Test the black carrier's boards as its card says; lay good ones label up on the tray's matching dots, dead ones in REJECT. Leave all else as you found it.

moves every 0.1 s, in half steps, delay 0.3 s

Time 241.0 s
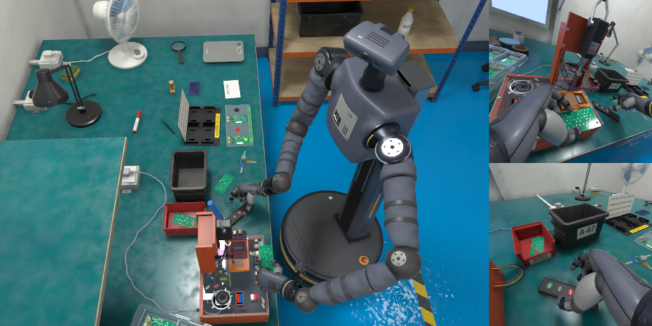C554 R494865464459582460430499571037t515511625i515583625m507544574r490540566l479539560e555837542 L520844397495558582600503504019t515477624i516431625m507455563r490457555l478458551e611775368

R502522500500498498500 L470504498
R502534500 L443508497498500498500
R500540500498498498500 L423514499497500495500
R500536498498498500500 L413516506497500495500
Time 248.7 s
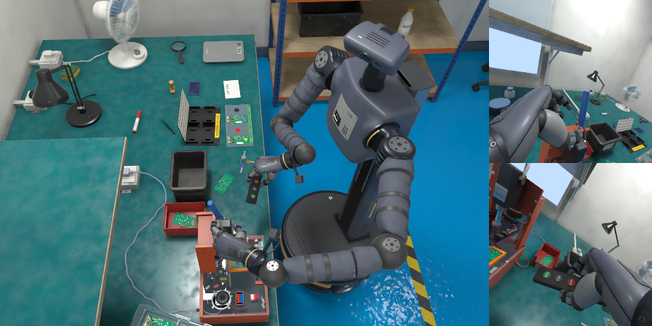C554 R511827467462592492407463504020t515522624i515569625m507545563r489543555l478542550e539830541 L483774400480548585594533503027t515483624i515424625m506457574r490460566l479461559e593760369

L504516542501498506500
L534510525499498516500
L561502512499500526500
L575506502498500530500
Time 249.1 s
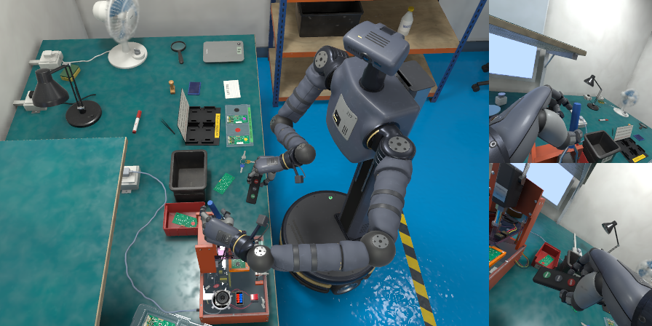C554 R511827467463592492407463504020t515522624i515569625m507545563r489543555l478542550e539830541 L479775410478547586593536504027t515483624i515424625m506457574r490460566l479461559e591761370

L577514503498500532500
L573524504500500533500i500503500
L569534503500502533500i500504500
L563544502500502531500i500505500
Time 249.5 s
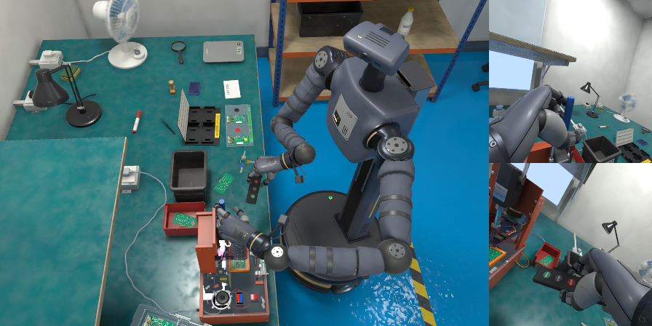C554 R511827467463592492407463504020t515522624i515569625m507545563r489543555l478542550e539830541 L492776411468543585584555504028t515483624i515422625m506457574r490460566l479461559e605768367

L557552501498502530500
L549560501498502532500i501505500
L540566502500500533500i501505499
L528572501500500531500
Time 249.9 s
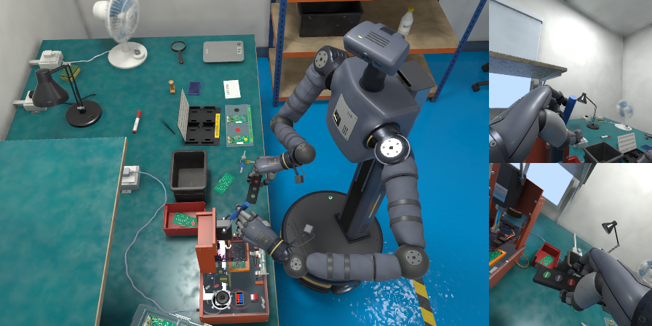C554 R511827467463592492407463504020t515522624i515569625m507545563r489543555l478542550e539830541 L505784412460535585569572503028t515482624i515423626m506457574r490460566l479461559e617774367

L518574499500500531500
L511570498499502526500i499503500
L502562498500502522500
L494552499499500516500
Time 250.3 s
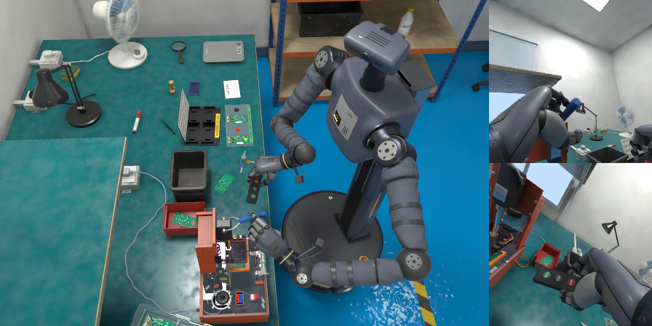C554 R511827467462592492407463504020t515522624i515569625m507545563r489543555l478542550e539830541 L512798412453525584550586502026t515482624i516425625m506457574r490460566l479461559e618783369

L492546498499500514500i499502500
L492538498500500510500
L494532499500500508500i499501500
L496518499
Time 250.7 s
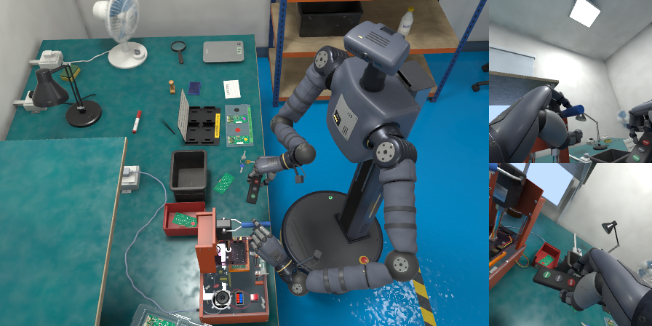C554 R511827467462592492407463504020t515522624i515569625m507545563r489543555l478542550e539830541 L512809412450519584538593501026t515482624i515426625m506457574r490460566l479461559e613792373

hold
Li499502499
hold
L498502498
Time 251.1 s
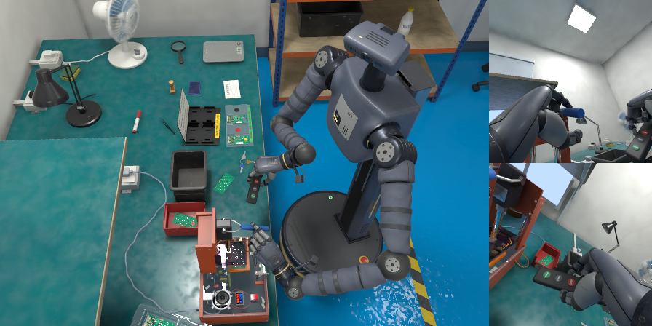C554 R511827467462592492407463504020t515522624i515569625m507545563r489543555l478542550e539830541 L511812412449517585534594502027t515482624i515424625m506457574r490460566l479461559e611795374

L505498487
L513492474e510478490
L529484457e523468486
L544482449499498496500i500503500
L568494454496496489500i501500500
L585508470495492483500
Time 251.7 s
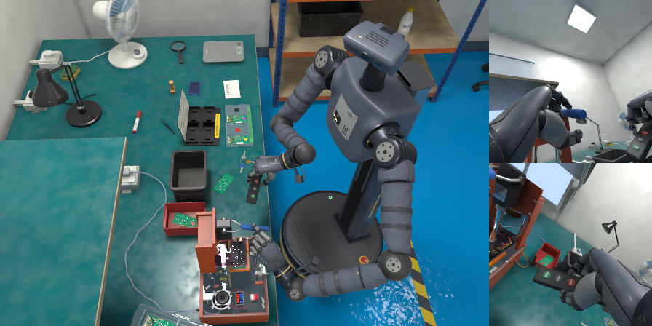C554 R511827467463592492407463504020t515522624i515569625m507545563r489543555l478542550e539829541 L513812409449517584534594501026t515482624i514425625m506457574r490460566l479461559e613792373

L584518508494490478500i500499500
L566520547494490477500
L534516580496490481500
Rt501525493i505474491 L503512598495492485500
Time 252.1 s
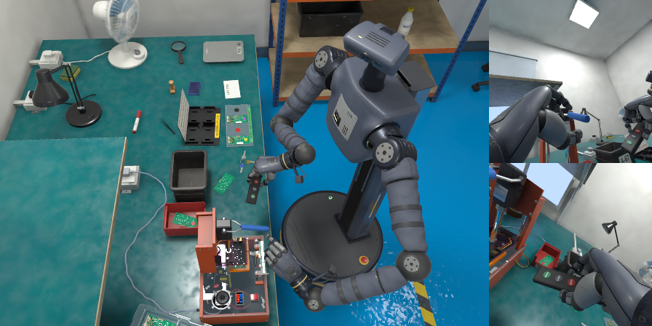C554 R511827467462592492407463504020t515522624i515569625m507545563r489543555l478542550e539829541 L528812400447524581543590501026t515482624i515425625m506457574r490460566l479461559e628780369

L489510608495494485500
L485510607497494485500
L471510600497492485500
L452514591495492485500
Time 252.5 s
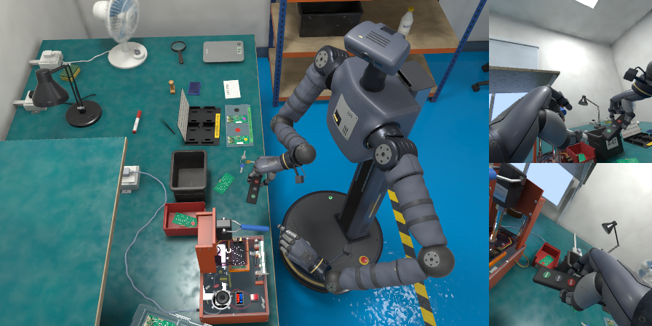C554 R511827467462592492407463504020t515523624i517569626m507545563r489543555l478542550e539829541 L533815418446535577555584501027t515482624i515425625m506457574r490460566l479461559e633776369

Rt505525493 L432516579494494487500
L418518566496494489500e441576519
L416518557496492489500
L421516552496494489500
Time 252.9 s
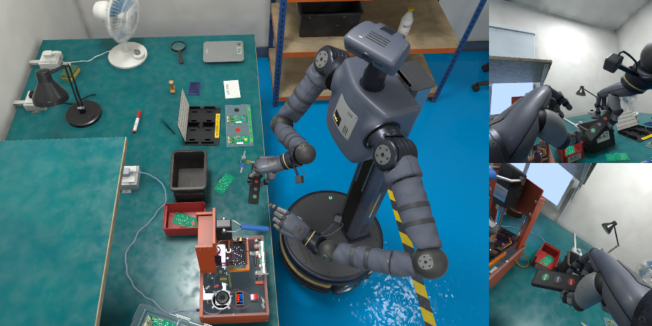C554 R511827467462592492407463504019t513523624i518569626m507545563r489543555l478542550e539829541 L526819438446543573564577501027t515482624i515425625m506457574r490460566l479461559e628786371

L439512539498494491500
Rt505526493i501474491 L461506523499496496500
L482504509
L494500501500498500500
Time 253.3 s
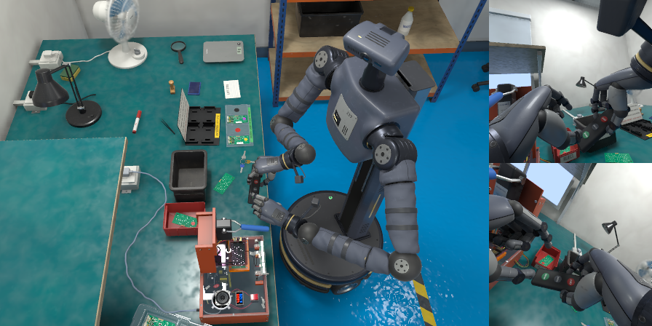C554 R511827467462592492407463504020t514522624i518569626m507545563r489543555l478542550e539829541 L509822450448549570570572502027t515482624i515425625m506457574r490460566l479461559e616802378

hold
hold
hold
hold
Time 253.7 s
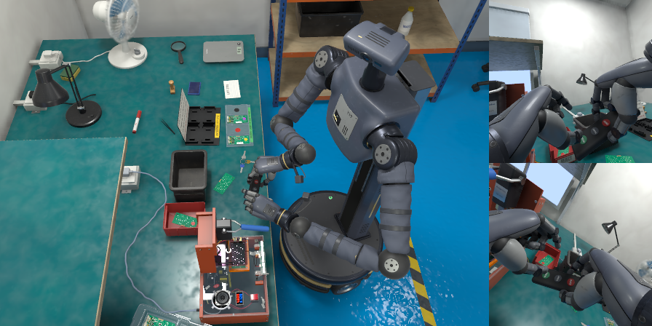C554 R511827467462592492407463504020t516522624i516569625m507545563r489543555l478542550e539829541 L506823452447550568571571503027t515482624i515425625m506457574r490460566l479461559e615805379

hold
hold
hold
hold
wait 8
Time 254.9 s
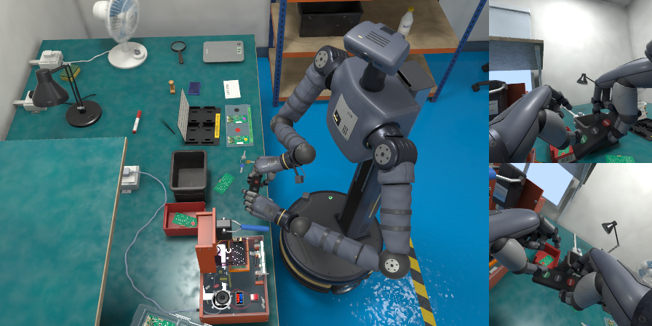C554 R511827467462592492407463504020t516522624i516569625m507545563r489543555l478542550e539829541 L506823452447550568571571503027t515482624i515425625m506457574r490460566l479461559e615805379

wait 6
Rt504526493
hold
hold
L499506506
L496512511
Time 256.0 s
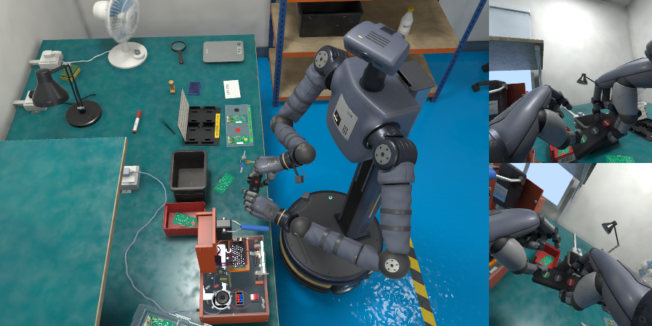C554 R511827467462592492407463504020t517522624i516569625m507545563r489543555l478542550e539829541 L506823452447550568571571503027t515482624i515425625m506457574r490460566l479461559e615805379

L496514511
L495512507
L497512507
L497510506
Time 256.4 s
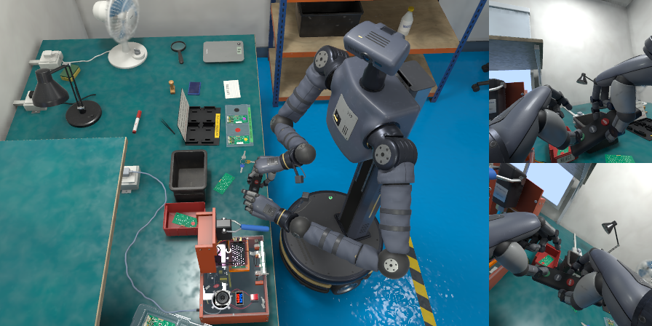C554 R511827467462592492407463504020t518522625i516569625m507545563r489543555l478542550e539829541 L505824453447550569571571503027t515482624i515425625m506457574r490460566l479461559e614806380

Rt501526492i503475491 L499506504
Lt499501501
hold
hold
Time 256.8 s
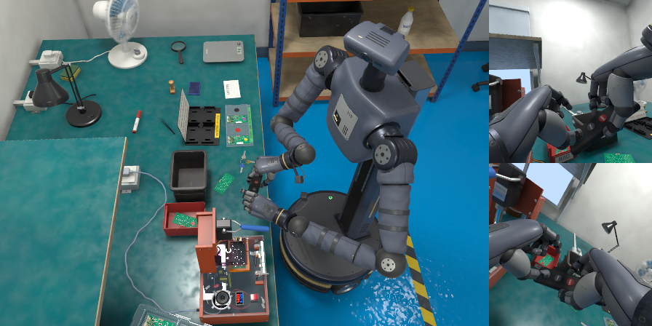C554 R511827468462592492407463504020t518522625i516569625m507545563r489543555l478542550e539829541 L505827455447550568571571503025t516481624i515425625m506457574r490460566l479461559e613808382

L503490494
L511478484500502502500
L535470468501502504500t499502500
L560470452502504509500
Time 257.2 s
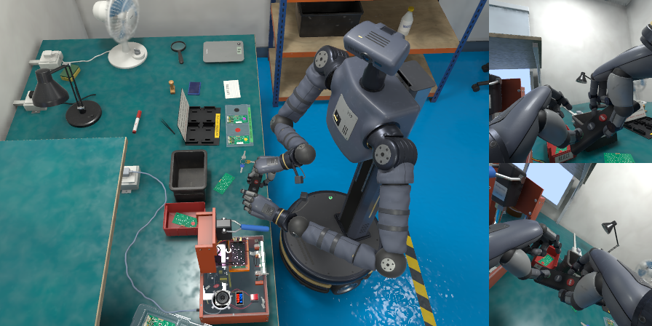C554 R511827468462592492407463504020t517522625i515569625m507545563r489543555l478542550e539829541 L505827455447550569571570503025t516481625i515425625m506457574r490460566l479461559e614807381

L580474444502506511500
Rt501525493 L589478440504508513500t500499500
L586482433505508515500
L578484423505508515500
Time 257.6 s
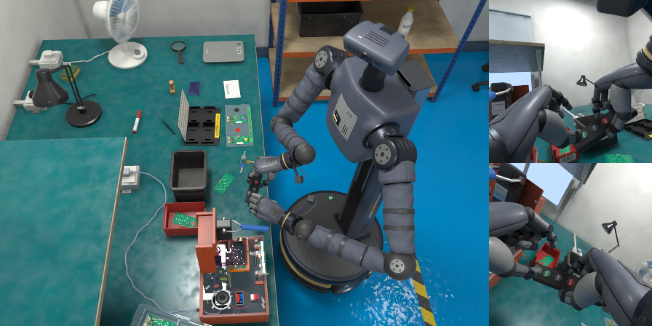C554 R511827467462592492407463504020t517522624i515569625m507545563r489543555l478542550e539829541 L514821447446548570568573502027t515483625i515425625m506457574r490460566l479461559e622793373

L554488409505508515500
L532488396505510515500
Rt500526492 L517490389505510515500
L507490387505508515500
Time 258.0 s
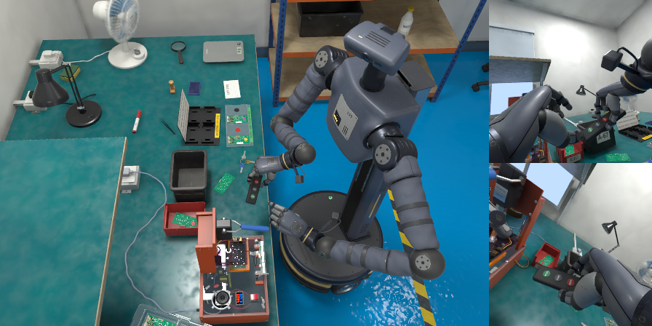C554 R511827467462592492407463504020t517522625i515569625m507545563r489543555l478542550e539829541 L531816432445540574560580501026t515482625i515425625m506457574r490460566l479461559e633777370

L493488397505510517500
L475486416504510519500
L451484456504510519500
L434482493505508517500
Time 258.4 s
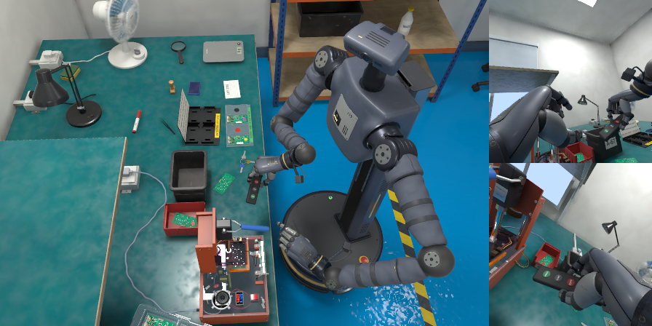C554 R511827467463592492407463504020t516522624i515569625m507545563r489543555l478542550e539829541 L534814411446532578552585501026t515482625i515425625m506457574r490460566l479461559e633775369

L429484519505508515500
L434486528504506513500e439536511
L448494537
L461502541501500504500
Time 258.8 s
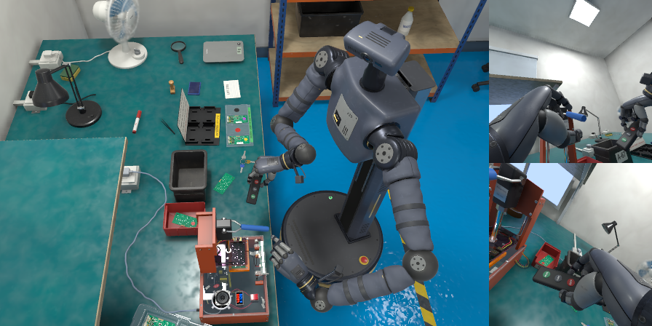C554 R511827467462592492407463504020t516522624i515569625m507545563r489543555l478542550e539829541 L524810401449521583539592500026t515482625i515425625m506457574r490460566l479461559e620787371

L474508540
L482506531
L490502519
hold
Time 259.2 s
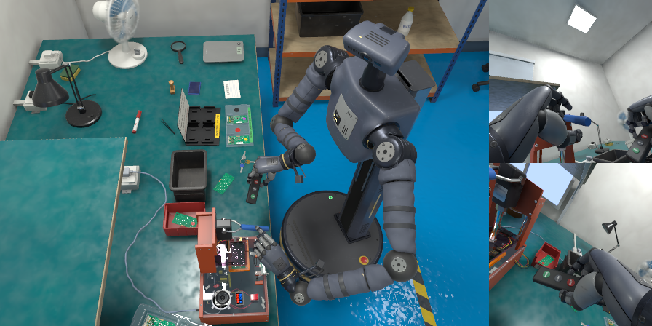C554 R511827467462592492407463504020t516522624i515569625m507545563r489543555l478542550e539829541 L514809408450517585534594501026t515482625i515425625m506457574r490460566l479461559e613791372

hold
hold
hold
R498508502498504500500 L502490500499500494500
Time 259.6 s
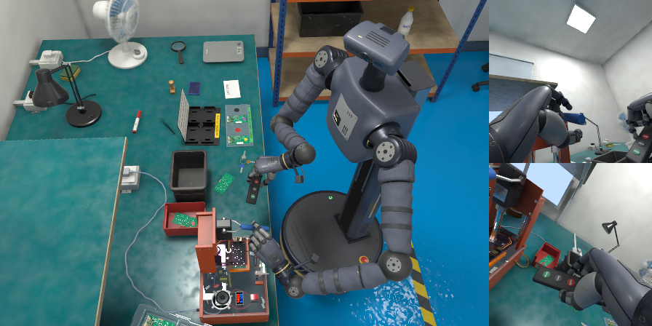C554 R511827467462592492407463504020t516522624i515569625m507545563r489543555l478542550e539829541 L511810412450517585534594501026t515482625i515425625m506457574r490460566l479461559e611793373

R494518501494508499500 L504478501500500488500
R490528500488510498500 L504462499501500484500
R486534499484514497500 L504450499502500480500
R484538499484516497500 L498436500501500474500
R486538497484516497500 L490428498502498470500t501496499
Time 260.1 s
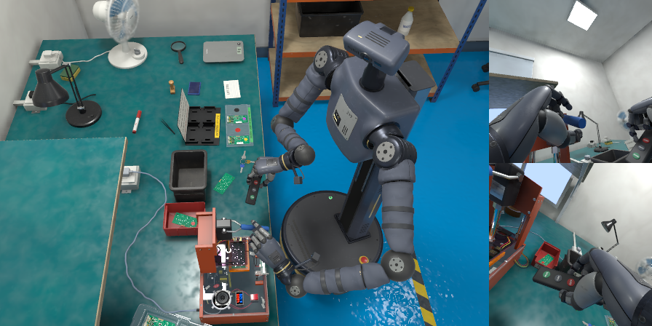C554 R510829467463592490407464508020t516522624i515569625m507545563r489543555l478542550e541831542 L512807412451520585539592501026t515482625i515425625m506457574r490460566l479461559e614789372

R486540499485516495500 L478426498502498470500t501494499
R484540499483516495500 L470430498502500470500t501492499
R484540499482516497500e515510505 L460436498502500470500t501491499
R484540499484516497500e513508505 L449442498502500470500t501490499
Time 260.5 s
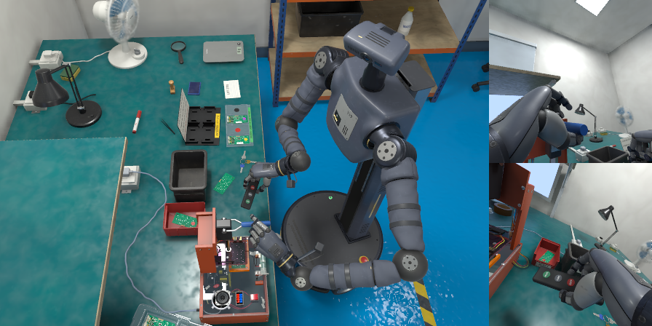C554 R507838467464592484408468523020t516522624i515569625m507545563r489543555l478542550e546834543 L511795412455528585557582503032t515488625i515425625m506457574r490460566l479461559e619779368

R484540501484516497500 L442448497500500469500t500490499
R484540499484516497500 L436456496500500467500t499490499
R486540499485516495500 L431468497500498467500t498490499
R484540499485516495500 L427478496502498470500t497490499
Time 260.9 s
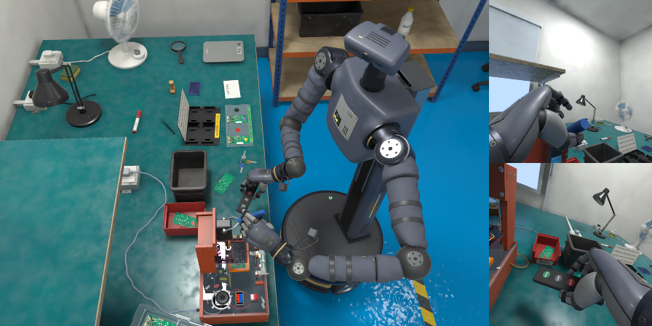C554 R504846466464591477411474537020t516522624i515569625m507545563r489543555l478542550e550836544 L502782412463536585573568503030t517486624i515425625m506457574r490460566l479461559e613772367

R484542499485516495500 L428490494501498472500
R484540499484516497500 L432500495501500476500
R484540497484516497500e509504498 L440510495500500480500t495494500
R484540497485516495500 L448514496499500484500
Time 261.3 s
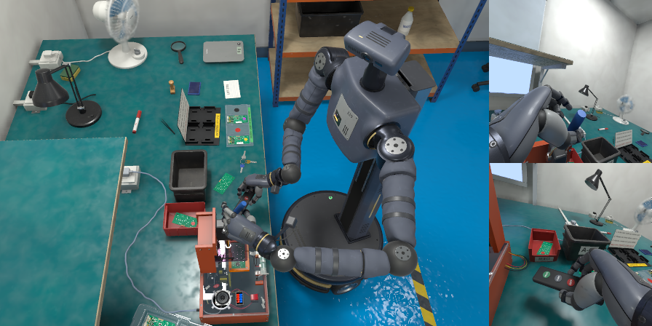C554 R501855466464589471415482550020t516522624i515569625m507545563r489543555l478542550e554837544 L489775411472543586587550504025t518481624i515425625m506457574r490460566l479461559e600766368

R484540497485516495500 L458516496498500487500t494496500
R486542499484516497500 L467514494498500489500t494497499
R486540499484514497500 L485506485t494499499
R488540498487512495500 L505496473t493500499
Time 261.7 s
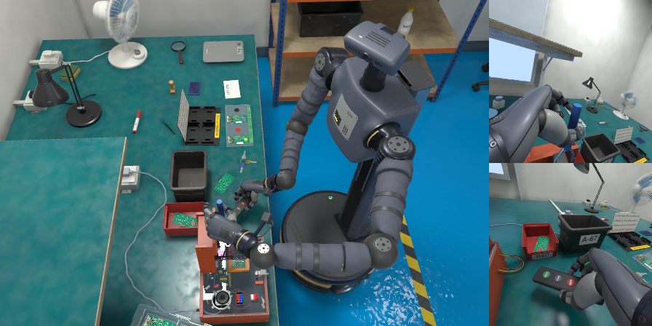C554 R497863465463586465422491562020t516522624i515569625m507545563r489543555l478542550e556838543 L478775411478546586593537504022t517478625i515425625m506457574r490460566l479461559e588762371

R492536498493508497500 L526488452
R496528497496504499500 L540492439498500498500t495498499
R500522500 L557520446497500493500t501502500
R502516502 L569552460495498493500t504503500
